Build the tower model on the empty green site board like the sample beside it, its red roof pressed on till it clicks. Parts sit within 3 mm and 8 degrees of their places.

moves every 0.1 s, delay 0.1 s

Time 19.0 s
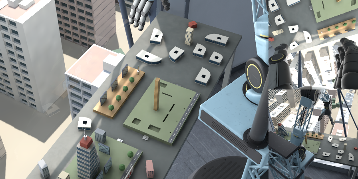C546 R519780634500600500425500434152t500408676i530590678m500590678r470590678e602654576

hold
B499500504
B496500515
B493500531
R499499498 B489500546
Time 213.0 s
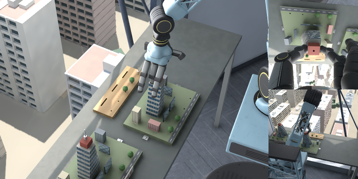C546 R525809567498600497455496411032t500472676i530604672m500528678r470604672e611661578

Rt500504499i500508495m500494498r500508495
R500499500t500507498i500503498m500490497r500503498
R500498500t500509497i500495503m500487496r500494504
R500495500i500492505r500492505
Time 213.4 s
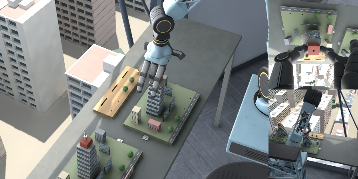C546 R525808567498600497455496411032t500472676i530612667m500527678r470612667e611661578

R500493500i500492505r500492505
R500493500i500492505r500492504
R500496500i500492504r500493504
Ri500494503r500493503
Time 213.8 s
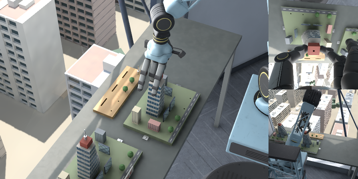C546 R525806567498600497455496411031t500473675i530602673m500527678r470602673e612660576

Ri500495502r500494503
R500500499
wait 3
R501501501i500498501
R501502501499500501500
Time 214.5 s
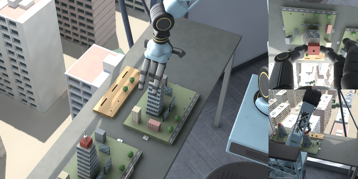C546 R525806567498600497455496411031t500473675i530596676m500527678r470595676e612660576

R501504501
R500506501
R500506500
hold
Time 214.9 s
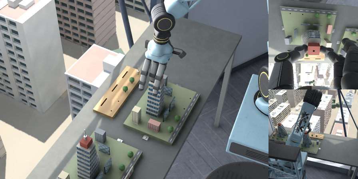C546 R525807568497600496455495411031t500473675i530594676m500527678r470595676e612661577

R500501500
hold
hold
hold
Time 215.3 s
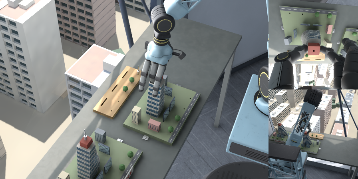C546 R525808568497600496455495411031t500473675i530594676m500527678r470595676e612661578

Rt500507499m500491498
Rt500502499m500497499
Rt500499500m500501500
hold
Rt500499500
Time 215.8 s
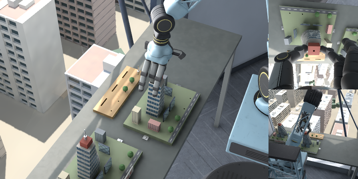C546 R525808568497600496455495411034t500472675i530594676m500529678r470595676e612661578

Rt500499500m500501500
Rt500497500m500503500
Rt500492500i500510495m500507500r500510495
Rt500492500i500517491r500517491
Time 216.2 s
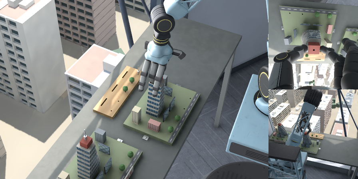C546 R525808568497600496455495411038t500470676i530595676m500531679r470595676e612661578

Ri500517490m500503499r500520488
Ri500516489r500516489
Ri500514489r500513490
Rt500499500i500511492r500509492
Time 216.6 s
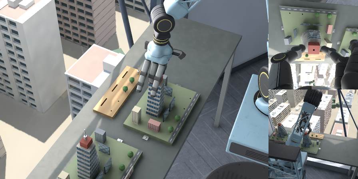C546 R525808568497600496455495411049t500463676i530615664m500535678r470617664e612661578

Ri500507495r500506495
hold
Ri500501499
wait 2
R500498500
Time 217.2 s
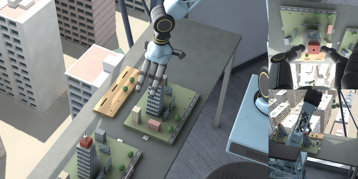C546 R525808568497600496455495411049t500463676i530623658m500535678r470625657e612661578

R500494500i500502498
R500488500
R500484499
R500486500i500503497
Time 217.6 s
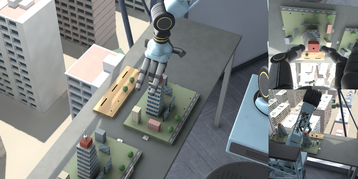C546 R525804568497600496455495411049t500463676i530623659m500535678r470625657e614659575

R501491500
hold
R500499500
hold
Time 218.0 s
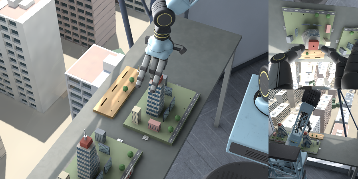C546 R525802568497600496455495411049t500463676i530622659m500535678r470625657e616658574

Rt500503500i500502498m500497500
Rt500504500m500496500
Rt500504500
Rt500504500m500496500
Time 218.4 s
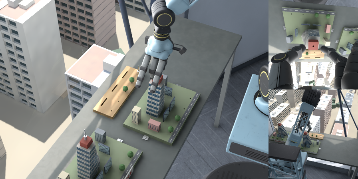C546 R525802567497600496455495411044t500465676i530622660m500532678r470625657e615658574

Rt500504500m500496500
Rt500504500
Rt500504500m500496500
Rt500504500m500496500
Rt500504500
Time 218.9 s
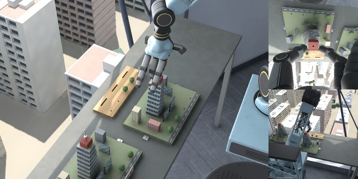C546 R525802567497600496455495411035t500470676i530621660m500528678r470625657e615658574

Rt500504500m500496500
Rt500504500
Rt500504500m500496500
Rt500504500m500496500
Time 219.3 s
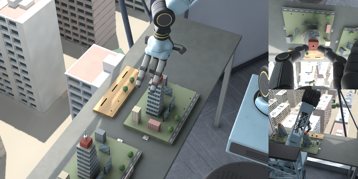C546 R525802567497600496455495411025t500475675i530621660m500523677r470625657e615658574

Rt500504500
Rt500504501m500496501
Rt500504501m500496501
Rt500504500m500496500
